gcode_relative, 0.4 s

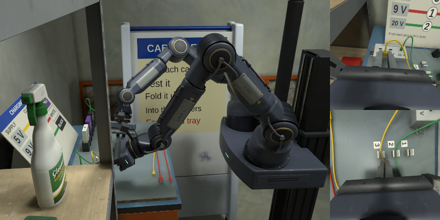R 608 32 28, 12 42 -90, 99 6 15, 3. L 652 237 99, 90 5 -44, 6 -100 0, 14. Base. Camera 476 1046 630, -5 -92 -38, -100 5 0

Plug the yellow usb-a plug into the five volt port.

T1 G91 G1 X0.2 Y0.1 Z-0.2 A0.0 B0.0 C0.0 S0.3
T2 G91 G1 X41.4 Y16.1 Z-14.2 A0.0 B0.2 C-0.4 S0.1
